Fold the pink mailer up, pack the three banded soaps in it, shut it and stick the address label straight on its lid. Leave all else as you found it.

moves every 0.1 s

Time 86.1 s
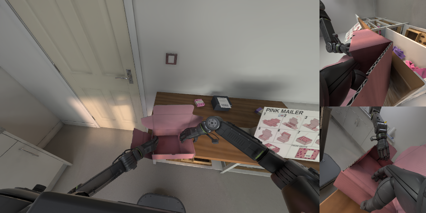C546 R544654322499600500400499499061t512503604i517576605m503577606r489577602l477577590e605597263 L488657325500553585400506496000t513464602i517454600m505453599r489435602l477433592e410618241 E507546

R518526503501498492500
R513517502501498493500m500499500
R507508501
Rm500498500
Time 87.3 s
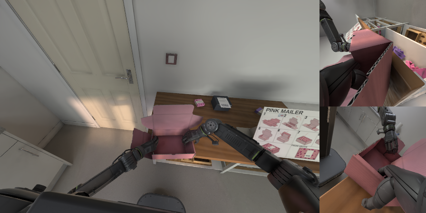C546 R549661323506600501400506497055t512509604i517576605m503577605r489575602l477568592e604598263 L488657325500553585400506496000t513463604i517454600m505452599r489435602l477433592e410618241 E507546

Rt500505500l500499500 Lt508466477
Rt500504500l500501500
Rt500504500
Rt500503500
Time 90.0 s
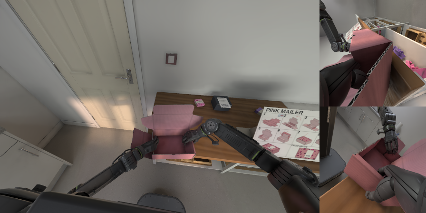C546 R549661323506600501400507497037t513527604i518576605m503577605r489575602l477569591e604598263 L488657325500553585400506496000t514460603i517450601m506449600r489435602l477433592e410618241 E507546

Rt503523490i500483500m500491500r500497500
Rt505534479i499474497m500487499r500494500
Rt505532478i499475496m500489498r500493500
Rt504525483i500479494m500488498r501493499l500496501
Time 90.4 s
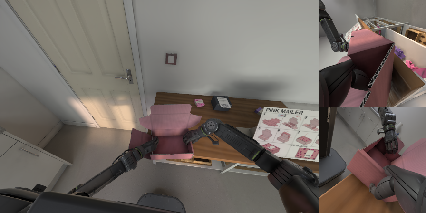C546 R549661323507600501400507497005t514545596i517562605m503564604r489570602l477572591e603597263 L488657325500553585400506496000t514459603i517449602m506449600r489435602l477433592e409618240 E507546

Rt504522486i500479493m500491498r501493499
Rt504523486i499478493r500493499
Rt504524483i499477492m500492498r500494499
Rt504525482m501491498r500494499
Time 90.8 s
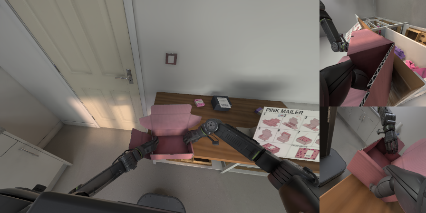C546 R549661323507600500400507497004t514545599i517561605m503562604r490562601l477568592e603597263 L488657325500552585400506496000t514459603i517449602m506449600r489435602l477433592e410619240 E507546

Rt504526481i500476492l500501500
hold
hold
hold
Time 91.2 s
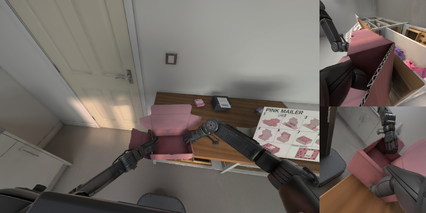C546 R549661323506600500400506497003t514545600i518561605m504562604r490562601l478569592e603597263 L488657325500552585400506496000t514459603i517449602m506449600r489435602l477433592e410619240 E507546

hold
L498501500499500500500
L498500500498500500500
Rt504525482m500490497 L499500500497500500500
L499499500497500500500
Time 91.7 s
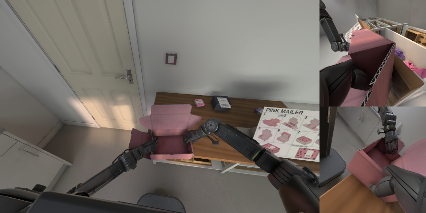C546 R549661323506600500400506497003t514545600i518561605m504562604r490562601l478569592e603597263 L488657325500554584400505496000t514459603i517449602m506449600r489435602l477433592e409618241 E507546

L499499500496500500500
L499499500496500499500
L499498500496501499500
L499498500496501500500
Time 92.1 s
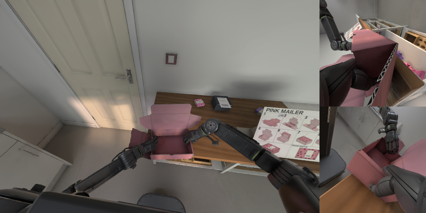C546 R549661322506600500400506497003t514545600i518561605m504561604r490561601l478569592e603597263 L487657325500558581400506496000t514459603i517449602m506449600r489435602l477433592e407617244 E507546

L500498500497500500500
L500498499497500500500
Rt503524482m500490496
L500499499
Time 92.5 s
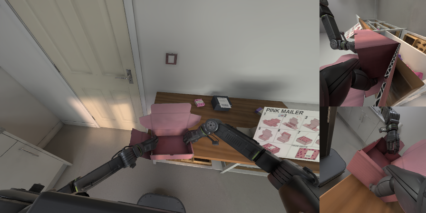C546 R549661322506600500400506497003t514545600i518561605m504561604r490561601l478569592e603597263 L488657325500562579400505496000t514459603i517449602m506449600r489435602l477433592e406616246 E507546

hold
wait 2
L500499499
Rt503525483i499475491m500489496
L500498499
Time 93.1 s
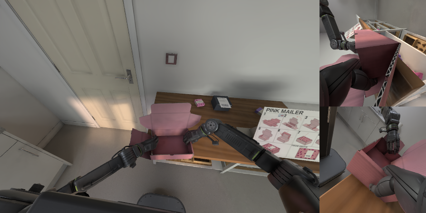C546 R549661322506600500400506497003t514545600i518561605m503561604r490561601l478569592e604597263 L488656325500562579400505496000t514459603i517449602m506449600r489435602l477433592e406616246 E507546

hold
hold
hold
R502503499500501504500t502523485i499477492
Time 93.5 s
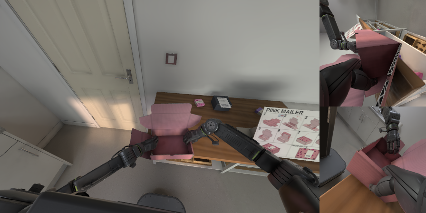C546 R549661322506600500400506497003t514545601i518561605m503561604r490561601l478569592e604597263 L488656325500562579400505496000t514459603i517449602m506449600r489435602l477433592e406616246 E507546

R503506499500501508500t500516491i499482494m501492497r500497500
R503509499500500510500t499509496i500486496m501494498r500498500l499501500
R502509499500500508500t500506497i500488497m500495498
R502510499500500505500t500506498i500490498m500497499r500499500
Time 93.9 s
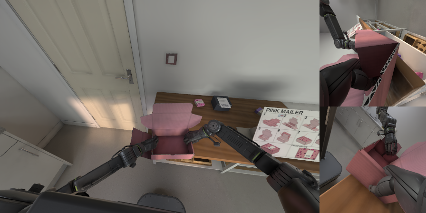C546 R550663323496600501400497496004t513543602i517559605m504560604r490560602l477570592e603599262 L488656325500561579400505496000t514459602i517449602m506449600r489435602l477433592e406616247 E507546

R503511499t500506498i500493499m500499500l501500500
R503512499499501501500t500506497i500496499m500501500r500499500l501500500
R504513499t502511495i500494499m500499501
R504514499t502511495i500495499m500499501
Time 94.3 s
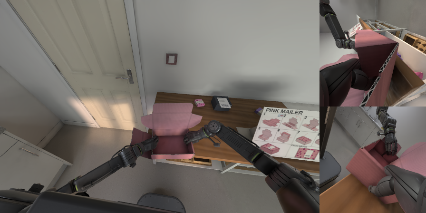C546 R550664324495600502400495496005t513541602i518558605m503560604r490559602l477571592e603600262 L488656325500561579400505496000t514459602i517449602m506449600r489435602l477433592e407616248 E507546

R504515499t502510496r500499500
Rt501509496
hold
R504514498i500496499 L502501500
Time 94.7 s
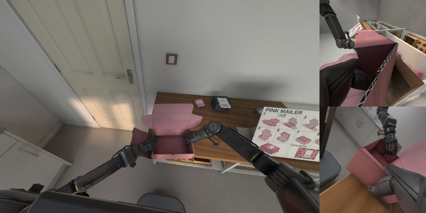C546 R550664324495600502400495496005t513541603i518558605m503559605r490559602l477571592e603600263 L488656326500561579400505496000t514459602i517449602m506449600r489435602l477433592e407616248 E507546

hold
hold
Rt501508497
Lt505476485i500509496m499508496
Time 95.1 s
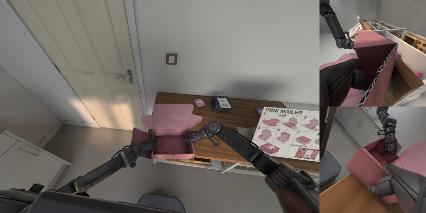C546 R550664324495600502400495496005t513541603i518558604m503559605r490559602l477571592e603600263 L488656325500561579400505496000t514459602i517449602m506449600r489435602l477433592e407616248 E507546

R504513498 Lt502491496i500503499m500503499
R503512498498501499500 Lt500501500i500499500m500499500r500499500
R503511498498501498500 Lt500501500i500499500r500498500l500498500
R503509498498501498500 Lt500501499i500498500m500498500r500497500l500497500
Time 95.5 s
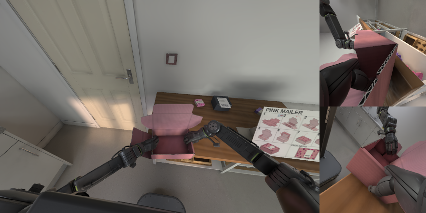C546 R550664324496600502400496496005t513541603i518559604m503559605r490559602l477571592e603600262 L488656325500561579400505496002t513462603i518448602m506447600r489433602l477432592e407616248 E507546

R503508498498501497500 Lt501501499i500498500m500498500r500497500l500497500
R502507498 Lt501507500i500494501m500494501r500496500l500495500
R502506498498501497500 Lt500516501i500492502m499492503r500498500l500498500
Lt499515502i500493503m499493504r500501500l500501500
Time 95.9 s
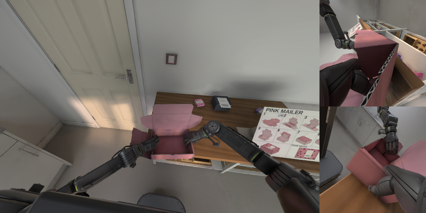C546 R550664323498600501400498496005t513542603i518559605m503560605r490560602l477571592e603600262 L488656325500562579400505496019t513472603i518441603m505440602r489430602l477428592e407616247 E507546

R502506498 Lm498497503r500503500l500503500
Li500500501m499500502r500504500l500504500
Lt500502500i500502500m499502501r500504500l500504500
Li500503500m500503500r500505500l500504500
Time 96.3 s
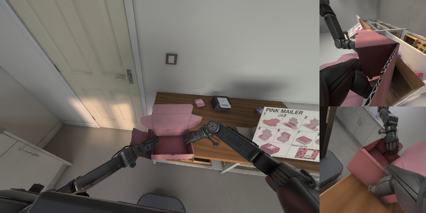C546 R550664323498600501400499496005t513541603i518559605m503560605r490560602l477571592e603600262 L488656325500562579400505496027t513479604i518439605m504439605r489434602l477432592e407616247 E507546

Lt500501500r500505500l500504500
L500497498t500505500i500497500m500497500r500500499l500499500
L501486490t500510500i500491500m500491500r500492500l500493500
L501474481498500500500t500515500i500486500m500486500r500486500l500488499
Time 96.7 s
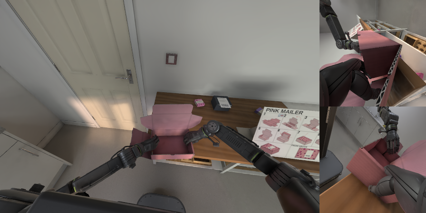C546 R550664323498600501400499496005t513541603i518559605m503560605r490560602l477571592e603600262 L488653323500562579400505496039t512486604i518435605m504435605r489432602l477430592e406616246 E507546

L500467477493499499500t500513500i500487500m500487500l500490499
L499467479488499499500m500492500l500495499
L498472484482498499500i500497500
L497476489479498499500
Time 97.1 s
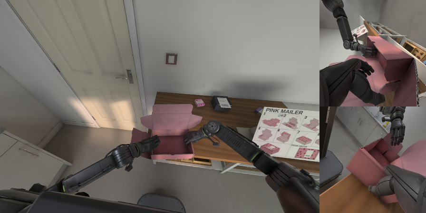C546 R550664323499600501400499496005t513541603i518559605m503560605r490560602l477571592e603600262 L487644317500571570400506494059t512496604i518424605m504424605r489424602l476422591e401612248 E507546

R502506499499501499500 L496479491477498499500
L497480492476499499500
L497480493476498499500
L496480494476498499500
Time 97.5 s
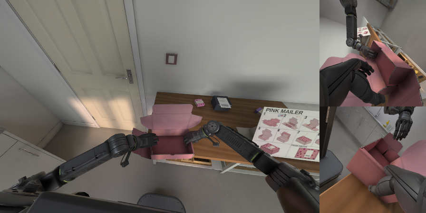C546 R550664323499600501400499496005t513541603i518559605m503560605r490560602l477571592e603600262 L486636313500589545401505490060t512497604i518424605m504424605r489424602l476422591e398607257 E507546

L495480494476498499500
L491480495476498498500
L478476499477496495500
L463472503479494492500
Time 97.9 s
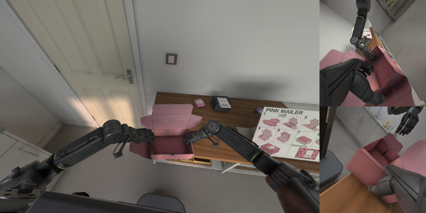C546 R549664323499600501400499496005t513541603i518559605m503560605r490560602l477571592e603600262 L482630310501598521401504486060t512497604i518424605m504424605r489424602l476422591e395602264 E507546

L449473506482492491500
L441477506486491491500
L436488505491492492500e457428470
L436499502496493493500e463403478
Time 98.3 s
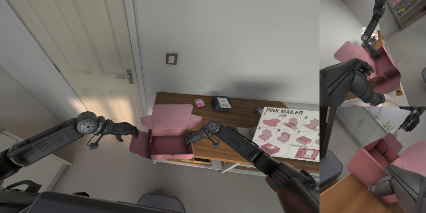C546 R550664323499600501400499496006t513541603i518559605m503560605r490560602l477571592e603600262 L463622311511599504404512475060t512497604i518424605m504424605r489424602l476422591e380581257 E507546

Rt501508496l499500500 L449514498499494493500e478388502
Re498501501 L461526497502494494500e492411514
L469540496504491493500
Rl501500500 L476551492505490490500
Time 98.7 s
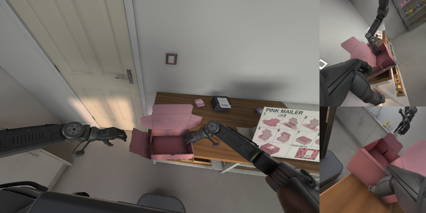C546 R550664323499600501400499496005t513542602i518559605m503560605r490560602l476571592e603600262 L447630310521598506407521469060t512497604i518425605m504424605r489424602l476422591e374552258 E507546

Rt501508497i500494499l501499500 L491557490506491486500
L507555493508492484500e505569475
L522539498507494487500e509568474
L532515502504498494500e510547487
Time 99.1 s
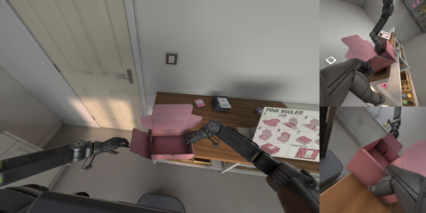C546 R550664323499600501400499496005t513541603i518559605m503560605r490560602l477571592e603599262 L448649308537591516417540462060t512497604i518425605m504424605r489424602l476422591e376571251 E507546

L538491507500504501500e507517512
L540476511498509505500e505498530
L538471515497512508500e506494537
L538471516497514510500e510500538
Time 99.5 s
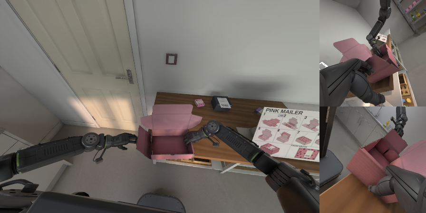C546 R550664323499600501400499496005t513541603i518559605m503560605r490560602l477571592e603600262 L463643312534593510411536471060t512497604i518425605m504424605r489424602l476422591e378576258 E507546

L539474517497515512500e516512538
L541478518498516513500e523520541
L535485515498513511500
L521491509499508506500
